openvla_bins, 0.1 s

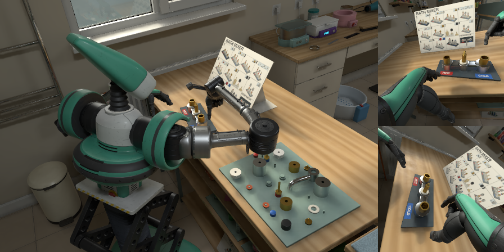R 99 -67 1471, -2 81 58, 16 -57 80, 47, tips 16 5 124, 15 89 126, 6 44 74, -10 40 66, -21 39 59. L -136 -88 1615, 45 86 26, -69 51 -51, 96, tips 15 12 123, 21 -106 124, 4 -106 125, -13 -107 122, -28 -104 102. Base. Camera 927, -10 -81 -58

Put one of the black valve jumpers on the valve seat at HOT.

142 135 118 128 133 131 79 128 132 128 128 125 128 128 128 128 128 128 128 128 128 128 128 128 128 128 128 128 255 128 128 128 128 128 128 128 128 128 128 128 128 128 128 128 128 128 128
